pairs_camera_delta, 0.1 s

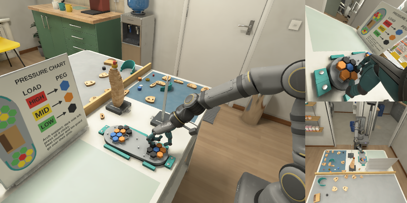R 24 172 728, -11 88 46, -99 -8 -8, 22, tips 14 15 91, 14 63 91, 5 36 62. Base. Camera 596, 7 -81 -58

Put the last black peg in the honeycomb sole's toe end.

position x=+1 y=-5 z=-3 rotation rx=+1.6 ry=+0.2 rz=-0.1 thumb thumb_x=-1 thumb_y=+0 thumb_z=+0 index index_x=+0 index_y=+0 index_z=+0 middle middle_x=+0 middle_y=+0 middle_z=+0 | base forward=+0 left=+0 turn_left=+0.0
